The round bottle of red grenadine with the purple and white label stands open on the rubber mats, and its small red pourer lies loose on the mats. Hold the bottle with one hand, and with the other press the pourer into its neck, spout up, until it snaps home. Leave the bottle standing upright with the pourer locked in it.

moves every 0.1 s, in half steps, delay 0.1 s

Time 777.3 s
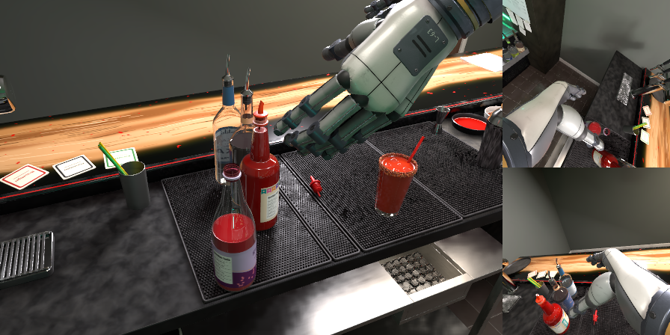C534 R566551450421561494479483596096t515488623i521606624m504606625r487607622l472604602e654557471 L515545345448558562546457578096t515512623i521394624m504394625r487393622l472396602e565531275

hold
Rm500498500
Ri498500500m500481499r500489501l500498501
Ri496500500m500456485r500458494l502476507
Ri495500500m502445462r502437467l506446496
Rm502459456r503450448l507439468
Ri498500500m502483469r502477457l505462455
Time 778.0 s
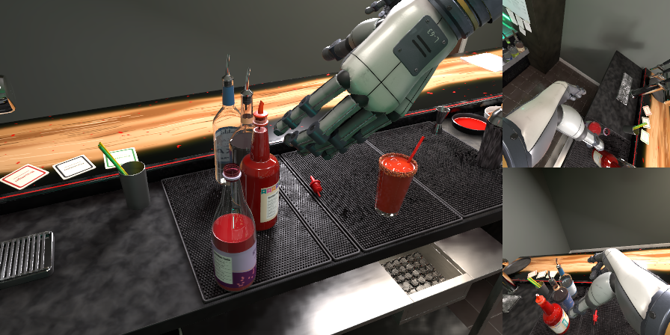C534 R566551450421561494479483596073t515488623i516605624m505548591r489543590l477549597e654557471 L515545345448558562546457578096t515512623i521394624m504394625r487393622l472396602e565531275

Rl501489465
Rm500499494l500500486
Rt500501500i500499500m500500496r500501495l500501494
R496506505493504500500t500512501i500489501m500500497 L497504502500502500500
R491514511482512498500t500514501i500488501 L492512503501506502500
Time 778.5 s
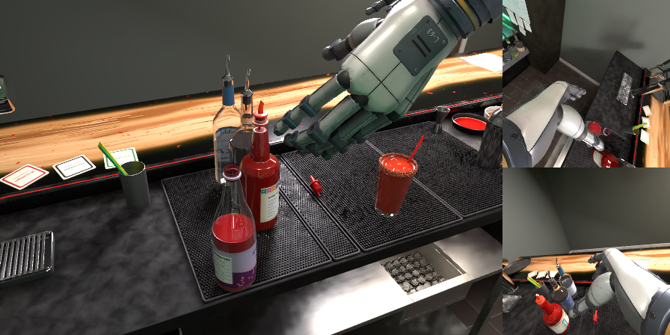C534 R566552451421561494480485597066t515491624i516601625m506544575r490540567l478539561e654557471 L515545345448558563546457578096t515512623i521394624m504394625r487393622l472396602e565531275

R483526521468520496500t500515501i500485501 L485524506501510502500
R477536531453528496500t500513500i500486500 L479532508504514502500
R477544533449536497500t500513500i500487500 L475538510504516502500
R479548532448540500500t500513500i500488500 L475538510502516503500
R481548528452542502500t500506500i500495500m500500499r500500499l501500499 L478538511502516503500
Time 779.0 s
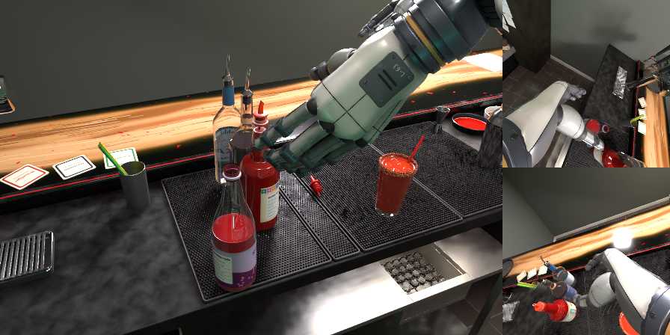C534 R560563459420559491511530595030t515515624i516577625m506544575r490540566l478539560e647558472 L509555348456555571558457569096t515512623i521394624m504394625r487393622l472396602e564539272

R483550524453544503500t501515498i501486498m500500497r500500497l501500497 L480538509504516502500
R486550522455546502500t500502500i500498500m500499500r501500500l501500500 L478538511504514502500
R488552518455548502500t500503500i500495500m500500501r500500501 L477540509503514505500
R490552514458550503500t499496501i499505501l500500501 L477540509503516505500
R492552513461550503500 L480540509503516505500
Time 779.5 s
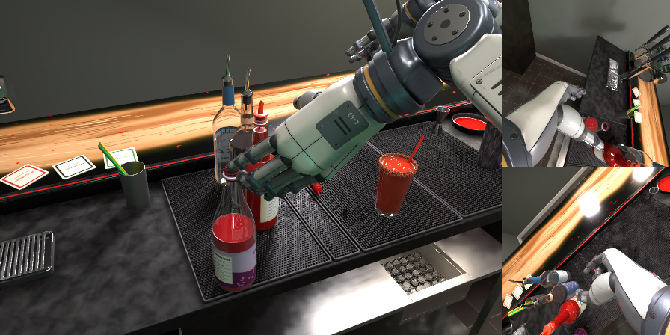C534 R556575464417555502542562566022t515521624i516572625m506543574r490540566l479539560e640561472 L504564351465552578568457560096t515512623i521394624m504394625r487393622l472396602e563546269

R492550510461552503500t500498500 L480540509503516505500
R494550509461552500500 L481540508503514505500
R495550506463552499500e477508499 L481540508505514507500
R496550505463552499500e480510497 L481542508505514507500
R495546503463552499500e484508499 L483542507505514507500
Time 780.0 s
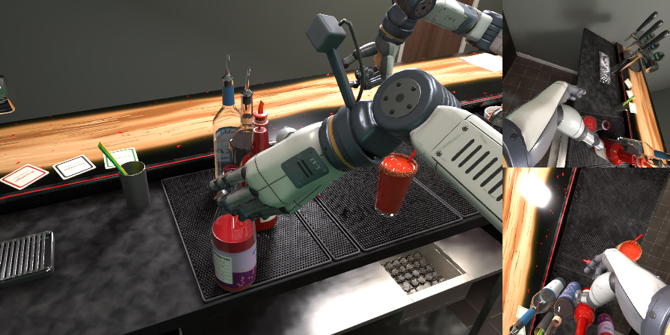C534 R555589467422559521562577514026t515519624i515575625m506544574r490540566l479539559e634564472 L500575354474548584578458548096t515512623i521394624m504394625r487393622l472396602e564552267

R495546503464554501500e486510498 L484542509503514508500
R495548503464554501500e489516498 L484542509503514508500
R495550503463554499500 L484542509505514507500e497508502
R495546503464554498500 L486542508505514507500e497502502
R494544502467554499500 L487542509503514508500
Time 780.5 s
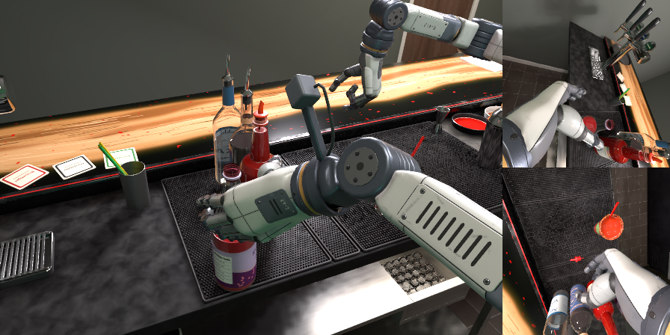C534 R554603469437569536555572457026t515519624i515575625m506544574r490540566l479539559e630568471 L496586356483543589586462535096t515512623i521394624m504394625r487393622l472396602e563555267

R496546501467554499500 L487544509503514508500
R496546501466554500500 L487544509503512508500
R494544502467554499500 L489544508504512509500
R494544502466556497500 L489544508506512508500
R494544502466556497500 L489544508506512508500
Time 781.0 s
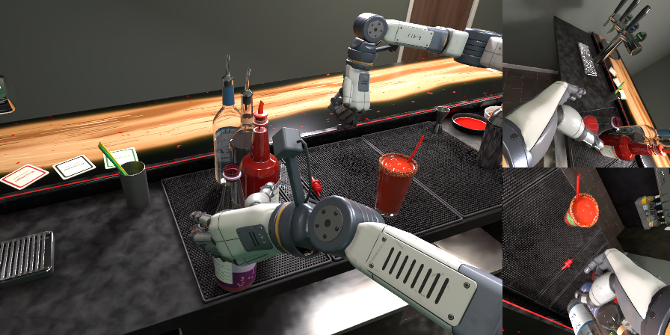C534 R553616469459582539522551417026t515519624i515575625m506544574r490540566l479539559e629573470 L493598359491538592592468522096t515512623i521394624m504394625r487393622l472396602e560558269

R495546503467556499500 L490544507504512509500
R495544503469554497500 L491542509504510509500
R495544503469556497500 L492542510505510511500
R494544502469554497500 L494544509505510511500
R495544503469554497500 L496546508504510509500
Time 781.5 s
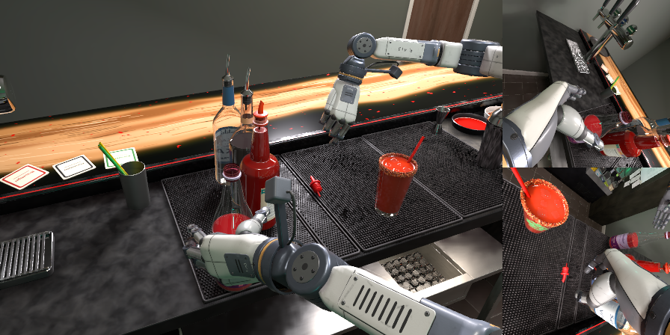C534 R552628469479594528475523406026t515519624i515575625m506544574r490540566l479539559e630578469 L491610362498534594597477510096t515512623i521394624m504394625r487393622l472396602e557567272

R495542503471554496500 L496544508504508509500
R493544505469556495500 L497544510505506511500
R493544505468556496500 L496548508506506513500
R495544503471554496500 L497546507506506513500
R496544505469556495500 L499546508506506513500e507554517
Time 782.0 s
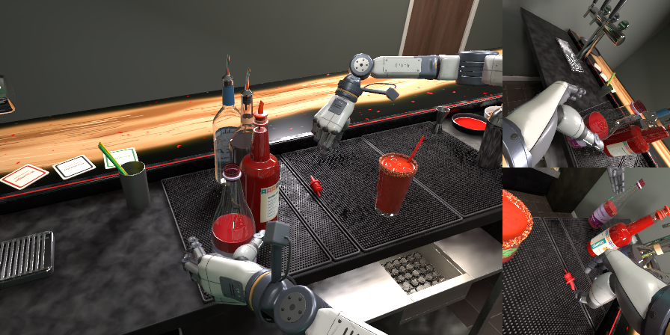C534 R551640469493600506431500427026t515519624i515575625m506544574r490540566l479539559e632584468 L490622364502529596599487502096t515512623i521394624m504394625r487393622l472396602e559584275

R496544505469556495500 L500546510506504513500e505548521
R496544505469554495500 L500544510506502513500e503544522
R496544505472552495500 L501542509504502512500
R498536504477544494500 L500534507502502510500
R500524503483532497500 L501524504503500508500
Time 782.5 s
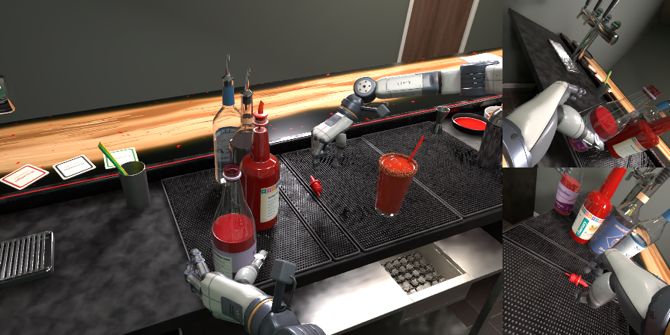C534 R550652470496598481405490470026t515519624i515575625m506544574r490540566l479539559e634589466 L491633366502525597600498498096t515512623i521394624m504394625r487393622l472396602e559595280

R500514503492518499500 L500514503
L501506502501500502500
L500502500
hold
R500500500500500500500
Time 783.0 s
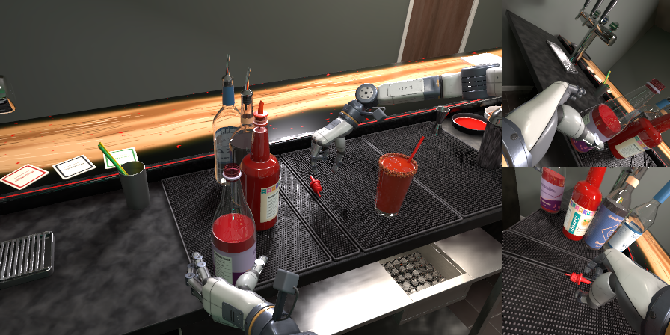C534 R550654470495597478403490478026t515519624i515575625m506544574r490540566l479539559e635590466 L491635367502524597600500498096t515512623i521394624m504394625r487393622l472396602e560597282

R497502500 L502502506
R493506497 L501506516e494500509
R488512494500498500500 L503512529e491506519
R483518493500496500500 L505516543
R481522494 L508520550497500500500
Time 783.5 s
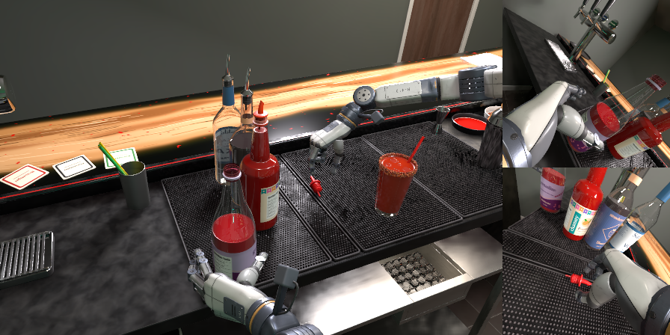C534 R548656469495597477403490477026t515519624i515575625m506544574r490540566l479539559e632592465 L491637373502524597600500498096t515512623i521394624m504394625r487393622l472396602e559599286

R484524494501498502500 L507518551
R490524492501498502500 L504514551500500500500
R495524493 L502512548
R497522495 L500510542
R498518497 L501508533
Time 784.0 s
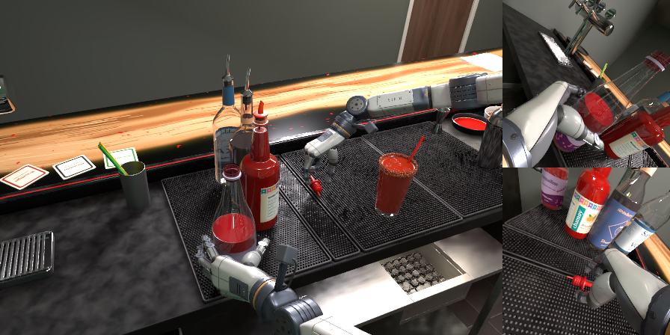C534 R545662467495597477404489476026t515519624i515575625m506544574r490540566l479539559e627595462 L492641386502524597600500498096t515512623i521394624m504394625r487393622l472396602e558606295

R499514498 L500506524
R500508497 L500504514
R500504497 L500502507
hold
hold
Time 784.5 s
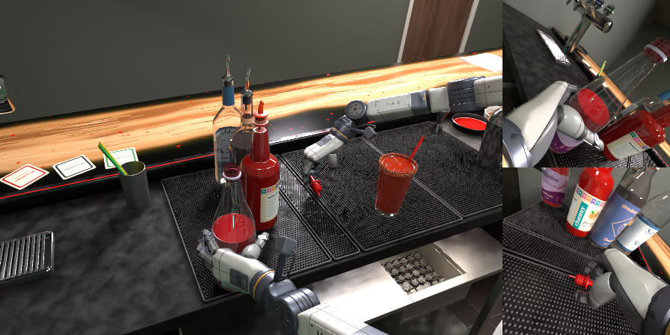C534 R545664467495597478404489476026t515519624i515575625m506544574r490540566l479539559e627596461 L492642389502524597600500498096t515512623i521394624m504394625r487393622l472396602e558607298

L501500502
hold
hold
Li500501500
L502500503
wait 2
Li500501501
Li500500501
Rt500506500i500495500 Lt500495501i500505501m500506500r500506500l500504502
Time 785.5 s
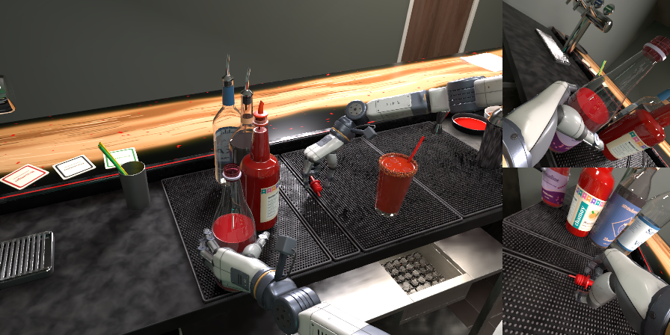C534 R545664467495597478404489476026t515519624i515575625m506544574r490540566l479539559e627596461 L493642390502524597600500498096t515512623i521393624m504394625r487393622l472396602e558607298

R500502503 Lt500489501i500504501m500512500r500512500l500509505
R500504503i500495500 Lt500486501i500499500m500512500r500512500
Rt500504500i500495500 Lt500487500i500496499m500512500r500512500l500506503
Rt500504500i500495500 Lt500498500i500501500m500499500r500501500l501501501
Rt500504500i500495500 Lt499494501i500509502m500501500r500502500
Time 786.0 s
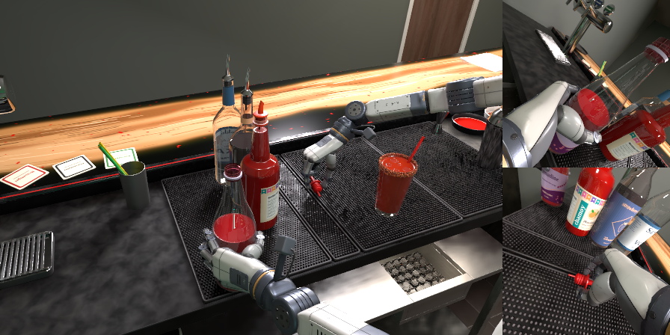C534 R545665467495597478404489476015t515526624i516568626m506544574r490540566l479539559e626597461 L492642390502524597600500498085t516500624i521396625m504405625r487404621l472405607e558607298

Rt500504500i500495500 Lt499487502i500509503m500504500r500504501
Rt500504500i500495500 Lt499484501i500507502m500506500
Rt500504500i500494500 Lt499482501i500507502m500508500l499502501
Rt499504500i500494500 Lt499483500i500509502r501504500
Rt500502499i500497499 Ll500501500
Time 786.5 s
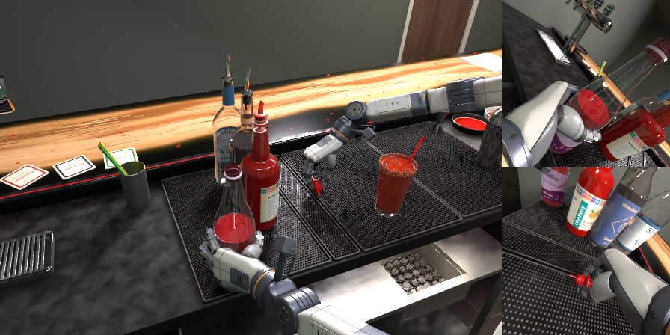C534 R545665467495597478404489476008t515530625i515562626m506544574r490540566l479539559e626597461 L493642390502524597600500498078t515497625i521401626m504406625r487405622l472407608e558607298

Rt500508498i501492497m500500498r500500498l500500499 Lt499486500r501504500
Rt501514496i502487495m500500497r500500497l500500497 Lm500506500r500505500l500499500
Rt502516495i503485495m500500497l501500497
Rt501511497i501491497m500500497r500500497 Lt499486500m500507500r500505500l499499500
Rt501507498i501494498m500500497r500500497l501501498
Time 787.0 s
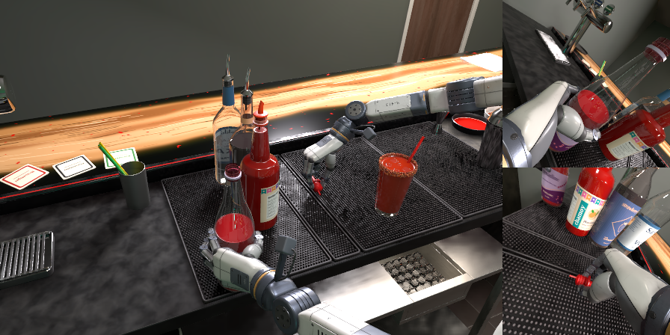C534 R545665467495597478404489476006t515531624i516560625m506544571r490540563l479539556e626597461 L493642390502524597600500498074t515495625i521404627m504408625r487406621l472407608e558607298

Rm500500497l501500498 Li499506500r500505500
R500498500m500500497r500500497l500500498
R500488500m500500497l500500498 Lt499486499r500506501l501501500
R500474500 Lm501508499
R498450497501496502500m500500497r500501498l500501498
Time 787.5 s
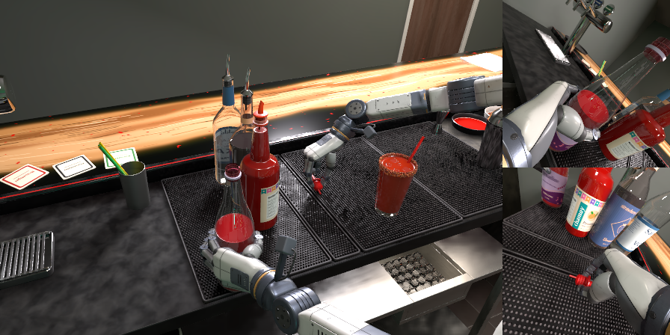C534 R545662467495597478404489476007t515531624i516560625m506544567r490540559l479540553e628595462 L493642390502524597600500498071t515494625i521407627m504409625r487407622l473409609e558607298

R493428490501492504500
R485416472505484514500
R476414451507472524500m500500499r500501499l500501499 Lt499485500m500507500l499499500
R469416439512466531500
R468420434513466532500t502510497i501492497m500501499r499501499
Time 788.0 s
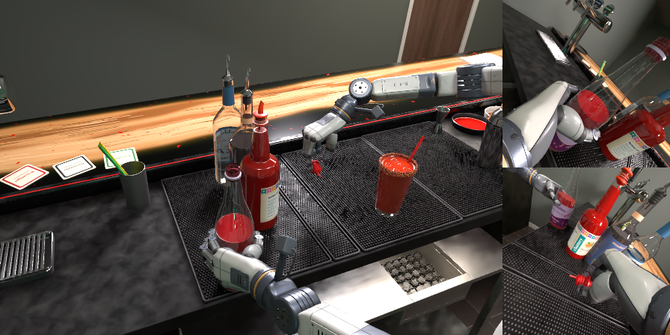C534 R540641458483597482413477457007t515531624i516560625m506544564r490541557l478541551e632589466 L493642390502524597600500498070t516493625i521408627m504409625r487408622l472409609e558608298

R468418430514466537500t501508498i500494498r499501499
R469424429515466536500t501508498i500493498
R469426429515466536500t501510497i501491497r500501499
R468428427515468536500t502511497i502489497m500500499
R465430426516470537500t501513496i502487496
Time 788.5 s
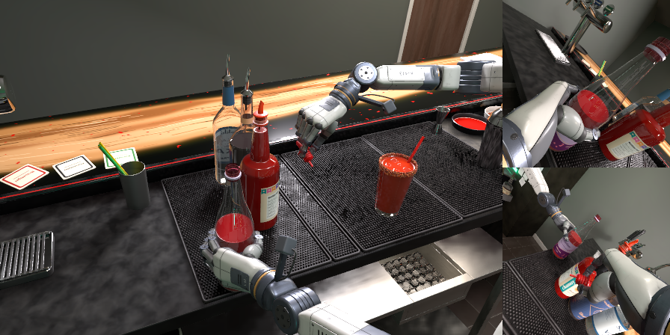C534 R530619438456589487442461429006t516532624i516561625m506545563r490542556l478541551e630588466 L493642390502524597600500498070t516493625i521408627m504409625r487408622l472409609e558608298

R463434426516470537500t501515495i502486495
R456440426516472537500t501516495i502484495
R448442426516474537500t501514496i502487496 Lt498486499i501501500r501505500l500501500
R445448429517476535500t502512496i502489496
R439448428517476535500t501510497i501490497
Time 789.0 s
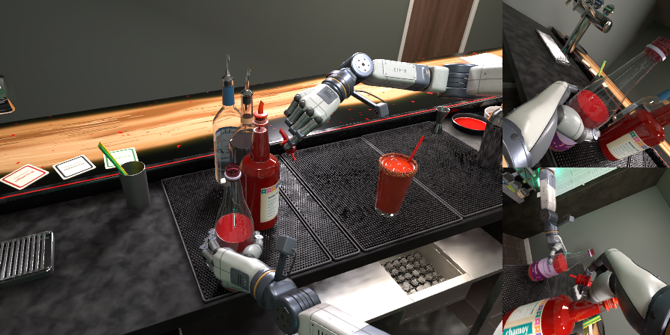C534 R517602418432572486477460411006t515532624i516560625m506545563r490543556l478541551e616589461 L493642390502524597600500498070t515493625i521407626m504409625r488407622l472409609e558608298

R438452429519478533500t501509498i501492498
R438456429519482533500t501511497i502490497
R438460426517484532500t501512496i502488496
R441464427516484530500t501514496i502486495
R449472438516488526500t501516495i502485495
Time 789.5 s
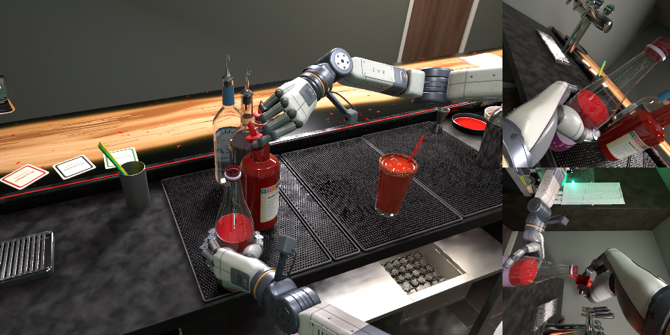C534 R499590398416551482504473404006t516532624i516560625m506545563r490543556l478541551e598588449 L493642390502524597600500498070t515493625i521407626m504409625r488407622l472409608e558608298

R460480450512492521500t502516495
R471488466508496514500
R482494478503498508500t501511497i502489497
R491498491501498504500t501506498i501494498
Ri501493498
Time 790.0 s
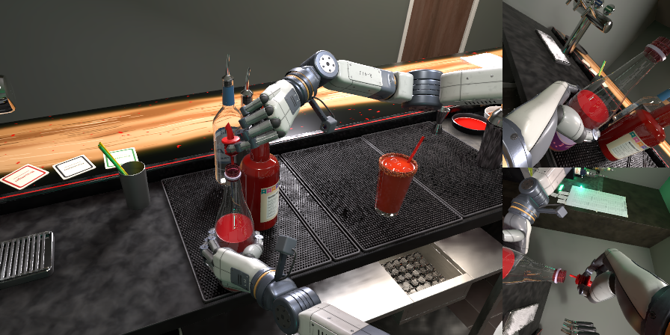C534 R492586390411543481511480403006t516532624i516561626m506545563r490543556l478541551e591586442 L493642390502524597600500498070t515493625i521407626m504409625r488407622l472409608e558608298

R500500500500500500500m500500501
hold
hold
R501504502498500501500
R501508502
